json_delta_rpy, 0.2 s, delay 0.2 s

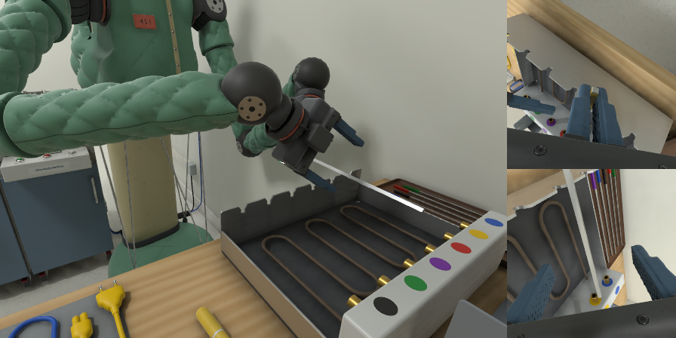R 903 -48 147, 36 73 -58, 8 60 80, 83. L 779 13 114, 40 -52 -76, 11 85 -52, 5. Camera 1135 -481 326, -67 63 -38, 68 73 2

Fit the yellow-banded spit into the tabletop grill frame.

{"right": {"position": {"x": 25.8, "y": 7.1, "z": -10.9}, "rotation": {"roll": -4.8, "pitch": -3.6, "yaw": -5.0}, "grip": 1.00}, "left": {"position": {"x": 3.3, "y": -0.1, "z": -7.5}, "grip": 0.00}}
